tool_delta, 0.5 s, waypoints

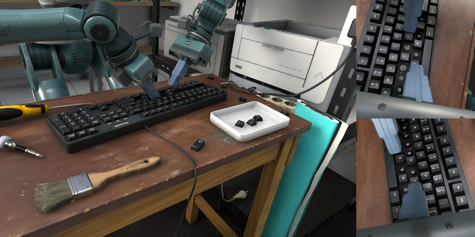R -46 254 576, 44 82 37, 65 0 -76, 0. L 4 248 645, -44 83 -36, -62 1 79, 0. Base. Camera 289, 3 49 87, 100 -7 0

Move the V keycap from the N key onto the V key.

R497500504500499500500 L483500525500500500500 B500500500
